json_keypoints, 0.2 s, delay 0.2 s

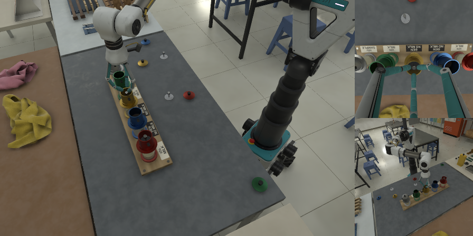R 642 -461 179, 0 0 -100, 81 59 0, 20, tips 0 -16 200, 14 8 200, -14 8 200. Base. Camera 998 184 860, -44 -44 -78, -69 73 -2
{"arm": {"points": [641.7, -461.3, 298.8, 626.0, -472.7, 178.7, 658.3, -449.2, 178.9], "thumb": [0.0, -16.4, 199.6], "index": [14.2, 8.4, 199.5], "middle": [-14.3, 7.8, 199.7]}, "base": [0.0, 0.0, 0.000]}

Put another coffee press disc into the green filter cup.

{"arm": {"points": [582.6, -491.2, 310.7, 559.1, -508.3, 190.6, 607.0, -473.5, 190.9], "thumb": [0.0, -25.2, 199.6], "index": [21.8, 13.0, 199.6], "middle": [-21.9, 12.9, 199.7]}, "base": [-0.1, 0.0, 0.000]}
